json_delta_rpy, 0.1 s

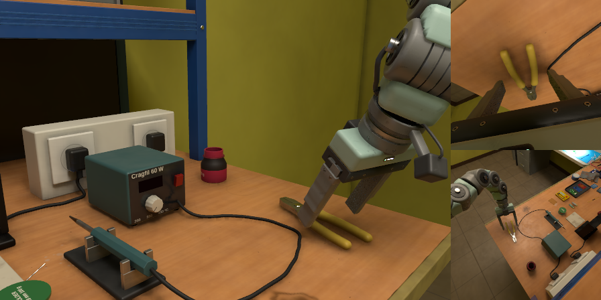R 485 -142 36, -15 -49 -86, 96 -29 0, 83. Base. Camera 982 120 269, -70 -67 -26, -69 72 0

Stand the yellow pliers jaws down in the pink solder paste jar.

{"arm": {"position": {"x": -0.6, "y": -1.4, "z": -3.9}, "grip": 0.60}}
